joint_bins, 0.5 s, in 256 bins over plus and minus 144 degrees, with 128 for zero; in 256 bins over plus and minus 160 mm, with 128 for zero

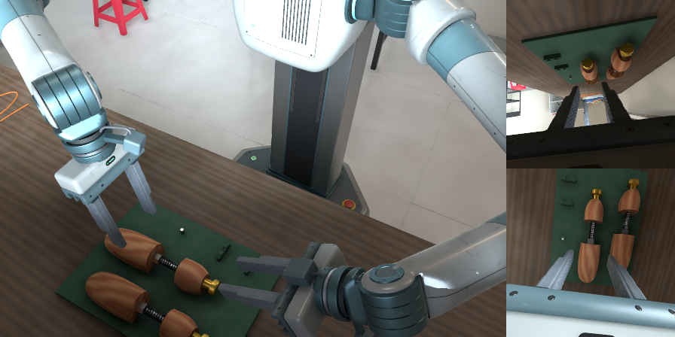R joints 98 16 -97 85 -78 75 -25, 640 30 120, -1 19 -98, 100 6 0, 69. L joints 70 61 -75 94 133 -58 -72, 621 234 111, 8 -84 -53, 100 8 2, 44. Torso joints 581. Base. Camera 893 441 748, -56 -37 -74, -56 83 1

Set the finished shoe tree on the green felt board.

129 128 129 128 129 129 128 137 129 128 129 128 128 127 129 88 128 128 128 128
